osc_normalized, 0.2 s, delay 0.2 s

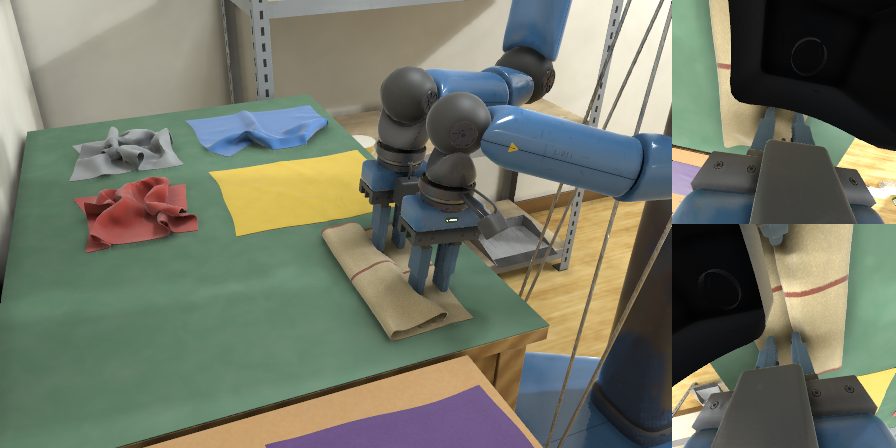R 452 -53 817, 10 0 -99, 99 -3 10, 22. L 449 68 818, 10 -1 -99, -99 3 -10, 26. Base. Camera 808 668 1312, -30 -81 -50, -93 36 -2

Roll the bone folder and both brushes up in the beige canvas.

[-0.001, 0.000, -0.008, 0.000, 0.000, 0.000, 0.69, -0.005, 0.002, -0.002, 0.000, -0.004, 0.000, 0.65, 0.000, 0.000, 0.000]
